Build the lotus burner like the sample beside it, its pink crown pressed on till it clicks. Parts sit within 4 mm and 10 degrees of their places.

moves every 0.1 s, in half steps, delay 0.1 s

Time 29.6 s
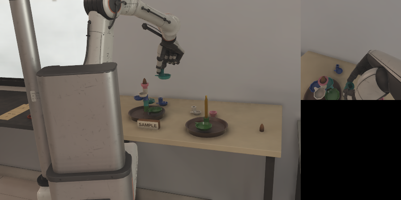C519 R512596653468593515543500590008t521545676i522585678m510564589r485561579l469559572e466509531

R575520448500462500500
R576520446498462501500
R578520445498462501500
R574518446500462500500
R572518447498462501500
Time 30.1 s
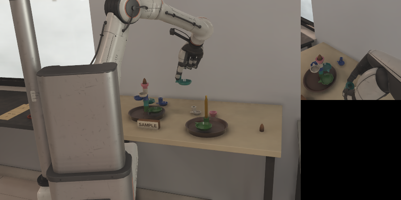C519 R533601639465593504510500600008t521545676i522585678m510564589r485561579l469559572e482515539

R573520445498462501500
R573522445498460501500
R569520449497462499500
R562518454497466499500
R551514462498474501500
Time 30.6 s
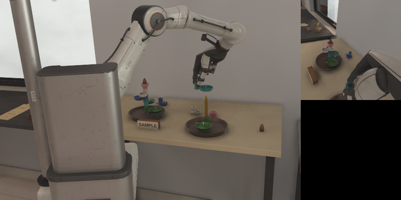C519 R553606624466594492474499597008t521545676i522585678m510564589r485561579l469559572e502528545

R535510472496482502500
R516504483496488500500
hold
hold
hold
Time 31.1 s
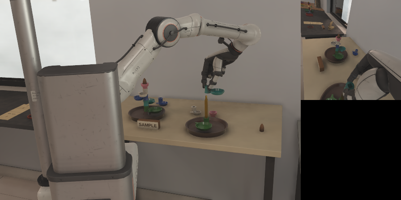C519 R562608617467593486460500592008t521545676i522585678m510564589r485561579l469559572e512537548

hold
hold
hold
R496498500
hold
hold
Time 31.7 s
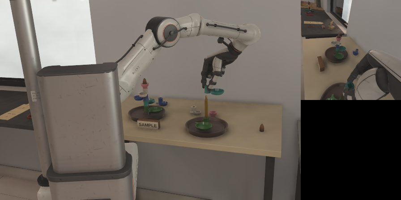C519 R562609617467593485460500592008t521545676i522585678m510564589r485561579l469559572e512537548

hold
R492504497502502495500
R487512495503504492500
R488514494
R494516496
R499518498
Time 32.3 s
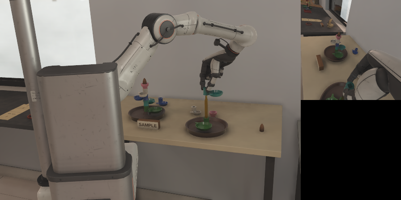C519 R560611617470594487462501592008t521545676i522585678m510564589r485561579l469559572e509533547

R497516499
R497516499
R497516499
R499518498
R497518499
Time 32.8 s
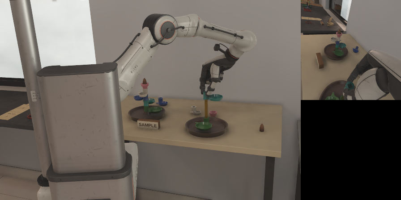C519 R560616617470594487462501592008t521545676i522585678m510564589r485561579l469559572e509534547

R497528499t505527491
R497538499
R497548499
R496554497
R496554497
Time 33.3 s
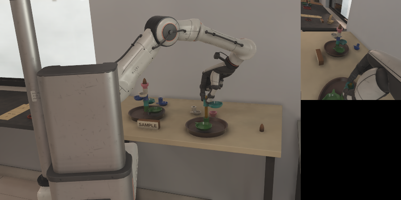C519 R560626617470594487461501592008t522545676i522585678m510564589r485561579l469559572e511537548

R497548499
R497536499
R497522499
R497516499
R497512499
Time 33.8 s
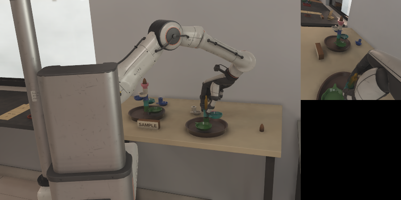C519 R560638617470594487461501592008t522545676i522585678m510564589r485561579l469559572e514540549

hold
R497500499
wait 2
Rt502514496i502488496
R497498499t499500500i500499500
Rt500499500i500501500
R500496500t500499500i500501500
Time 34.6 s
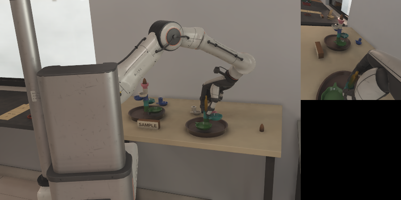C519 R560639617470594487462500592010t522544676i522585678m510564589r485561579l469559572e514540550

R512488503500504500500t501499500i500502500
R524476508500508500500t500498500i499502500
R535462521500514500500t499492500i499510500m500498506r500497504l501498504
R537456535500520500500t499491500i499512500m500499506r501496505l500498504
R531458554500526500500t500494500i500509500m499498511r500498509l501497505
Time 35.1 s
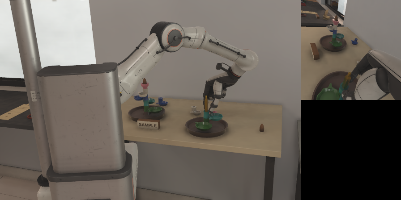C519 R565635620469594489467501594017t522539677i521591678m510563590r485560581l469558573e515542550

R519462571500532500500t500498500m499500506r500499506l501499507
R511464582502538499500m499501506
R504468582502538499500m500500503r500500503l501500505
R500470582502538499500m500500503r500500503
R493474581502538499500m500500503r500500503
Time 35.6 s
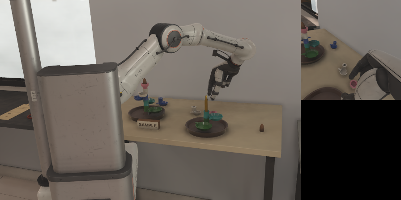C519 R570625639465594498497501600027t522533677i522600678m509562601r486557590l470556583e514543554

R487478579504538498500m500500503r500500503l500500501
R481482580504538498500r500500502
R475486581502538499500m500500502
R468488582501538497500
R462492583503538496500
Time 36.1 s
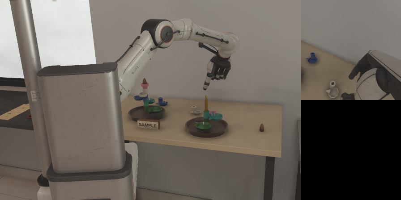C519 R567620662465593510531502595027t521533677i522600678m509562605r486557594l470556585e506539559

R459492580504538498500
R458494578504538498500
R459494575503536496500
R461494572502532499500
R463494567502530499500
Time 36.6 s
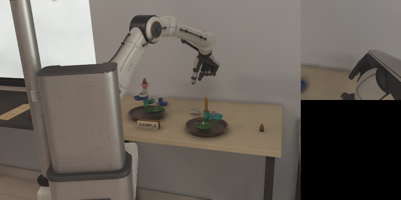C519 R558619685471593522562501579027t522533677i522600678m509562605r486557594l470556585e496536565

R467496560501528497500
R467494560503528496500
R465498557502528499500
R464502553502528499500
R462506550501528497500
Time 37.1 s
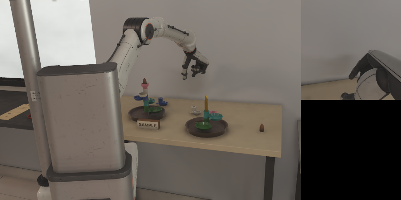C519 R550618703477593530581501559027t522533677i522600678m509562605r486557594l470556585e489539573

R456510546501530497500
R451518541502532499500
R445526538502532499500
R437534530502534499500
R431540522499538498500
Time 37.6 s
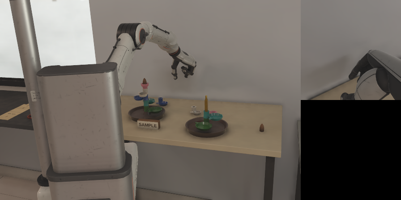C519 R539622716486592537594501534027t522533677i522600678m509562605r486557594l470556585e480545582

R430546512499538498500
R425556505502538499500
R425560501502536499500
R425558501499536498500
R429556501499534498500
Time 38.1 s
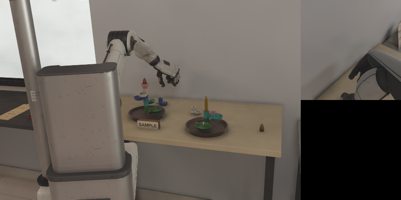C519 R521635720500591541600500499027t522533677i522600678m509562605r486557594l470556585e468553591

R437550499500528500500
R456536497498520501500
R472522498498514501500
R488510497
hold
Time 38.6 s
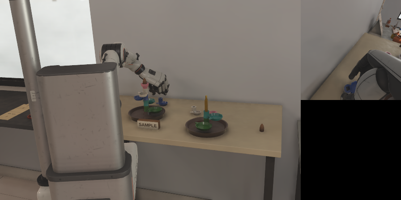C519 R507647721511591540597500475027t521533677i522600678m509562606r486557594l470556585e460566599

hold
R499498498
R499498498500500500500
R503504496
R509512496
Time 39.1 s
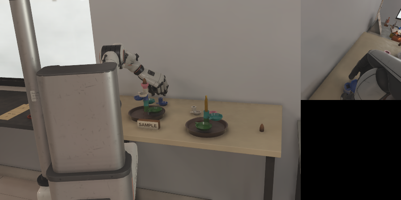C519 R507647720511591539597500474027t522533677i522600678m509562606r486557594l470556585e459567599

R512520497
R507522497
R503522496
R501520497
R501514497
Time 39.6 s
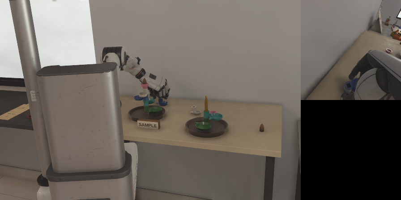C519 R509653720511591539597500475027t522533677i522600678m509562606r486557594l470556585e460569599

hold
R501498497
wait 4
R501496497
hold
hold
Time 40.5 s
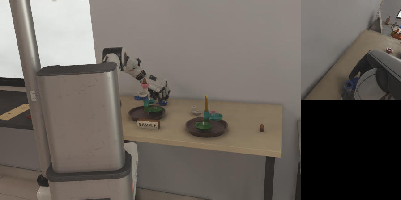C519 R509654720511591539597500474027t522533677i522600678m509562606r486557594l470556585e460570600

hold
Rt500506500i500495500
hold
R501498497t500505500i500495500
Rt500505500i500495500
Rt500505500i500495500
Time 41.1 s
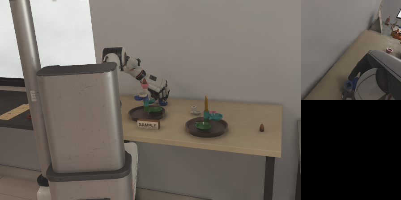C519 R509655720511591539597500474018t522539677i522595678m509562606r486557594l470556585e460570600

Rt500505500i500495500
Rt500504500i500494500
Rt499505500i500494500
Rt500501499i500498499
Rt500511497i501490497m500500498r500500498l500500498
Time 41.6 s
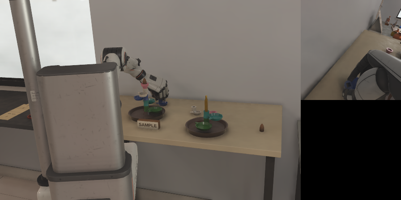C519 R509654720511591539597500474009t521544677i522589679m509562606r486557594l470556585e460570600

Rt502521493i503480493m500499495r500500496l501500496
Rt502528490i504474490r500500496l501501496
R501488497m500500495r500500496l501501496
R501470497501496502500i504474490m500500495r500500496l501501496
R508452489501486502500t502526491r500501496
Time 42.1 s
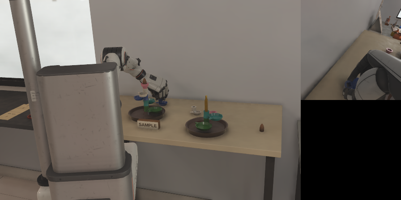C519 R509653720510591539597500475007t522547676i522587678m509562600r486557588l470557579e460569599

R516444472500476500500m500500496r500501496l500501497
R524444457500470500500m500500496r500501496l500501497
R526446452500466500500
R528452448500464500500m500500496r499501496l500501497
R528452447501462502500
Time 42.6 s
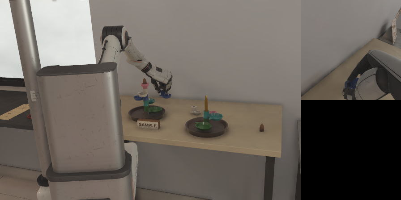C519 R514639711500591541600499501007t522546676i522587678m509562594r486558583l470558575e464546588

R528452447501462502500m500501497r499502498l500501498
R528450448500464500500
R529454450498464501500m500502498r500502499
R527458456498466501500
R523462460501470502500
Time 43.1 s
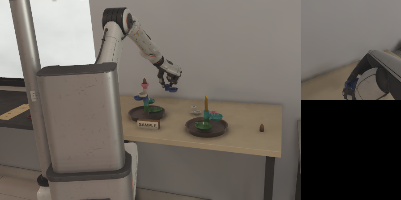C519 R520628697486591538593500535008t522547676i522587678m510564589r486560580l469559572e471528570

R517468467501476502500
R517472472498480501500
R516474474498482501500
R514476473500482500500
R512478474500482500500
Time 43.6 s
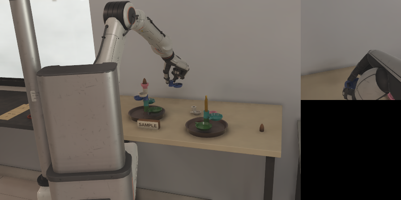C519 R525620689478591534584500554008t522547676i522587678m510564589r486561580l469559572e474522560

R514476473500480500500
R516476472500480500500
R517478470501478502500
R517476467501476502500
R521474461500472500500
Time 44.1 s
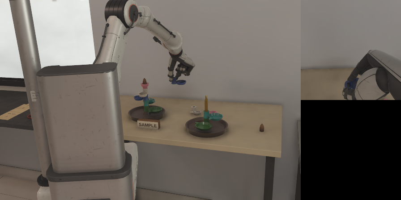C519 R529614681472591529572500569008t522547676i522587678m510564589r486561580l469559572e477520555

R523474456500468500500
R527476449501466502500
R529478446501462502500
R530482443499462503500
R531486440498462501500
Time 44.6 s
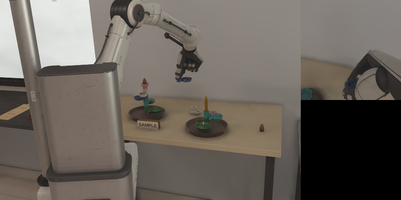C519 R536608668465591520547499588008t522547676i522587678m510564589r486561580l469559572e482519550

R532492438498462501500
R532494438499460503500
R532500438499460503500
R531504436498462501500
R531504436498462501500
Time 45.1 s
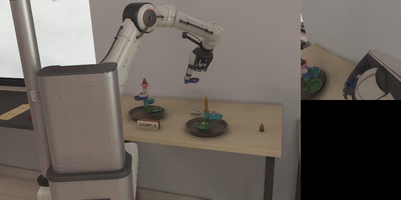C519 R544607652461592506513499599008t522547676i522587678m510564589r486561580l469559572e493524549

R531504436496462502500
R531504436496462502500
R529504437496462502500
R530504434496460502500
R530506434496460502500
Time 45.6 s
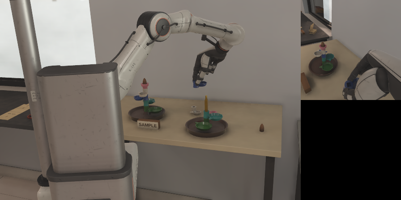C519 R553607634461592492478499598008t522547676i522587678m510564589r486561580l469559572e504532550

R529506437496462502500
R525504441496464502500
R520502450496470502500
R514502464496478502500
R507502477495488503500
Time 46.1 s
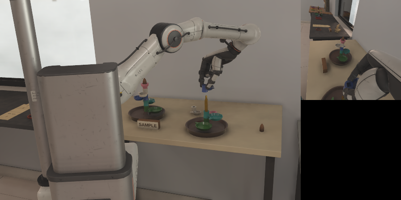C519 R561608619466592481449499586008t522547676i522587678m510564589r486561580l469559572e515543552

R501502488
hold
hold
hold
hold
